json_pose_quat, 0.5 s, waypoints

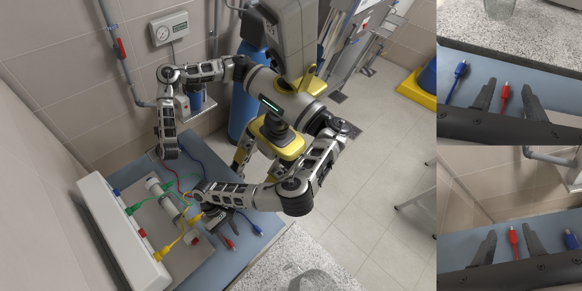R 480 -286 84, 2 -72 -70, -100 -2 0, 45. L 477 211 85, -1 70 -71, 100 1 1, 46. Base. Camera 653 303 911, -40 -42 -82, -76 65 4
{"right": {"position": [0.480, -0.286, 0.084], "rotation": [0.273, 0.658, -0.645, 0.279], "gripper": 0.045}, "left": {"position": [0.477, 0.211, 0.085], "rotation": [0.270, -0.648, -0.659, -0.269], "gripper": 0.046}, "base": [0.000, 0.000, 0.000]}

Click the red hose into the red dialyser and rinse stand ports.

{"right": {"position": [0.481, -0.291, 0.056], "rotation": [0.274, 0.655, -0.647, 0.278], "gripper": 0.040}, "left": {"position": [0.477, 0.214, 0.056], "rotation": [0.269, -0.649, -0.659, -0.269], "gripper": 0.037}}
